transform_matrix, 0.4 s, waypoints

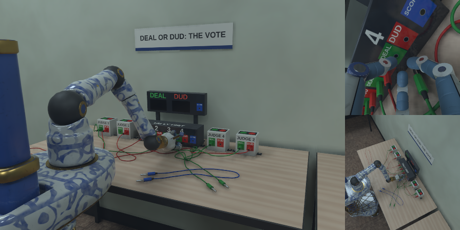R 705 -61 35, 96 -1 -27, -27 1 -96, 17, tips 0 -18 147, 14 8 147, -14 8 147. Base. Camera -575 -671 489, 88 43 -21, 44 -90 -2
matrix: -0.009 -0.274 0.962 0.705 -1.000 0.006 -0.008 -0.061 -0.003 -0.962 -0.274 0.035; gripper: 0.017; thumb: 0.000 -0.018 0.147; index: 0.014 0.008 0.147; middle: -0.014 0.008 0.147
base: 0.000 0.000 0.000

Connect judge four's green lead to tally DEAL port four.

matrix: -0.009 -0.274 0.962 0.674 -1.000 0.005 -0.008 -0.060 -0.003 -0.962 -0.274 0.040; gripper: 0.028; thumb: 0.000 -0.021 0.147; index: 0.018 0.010 0.147; middle: -0.020 0.012 0.147
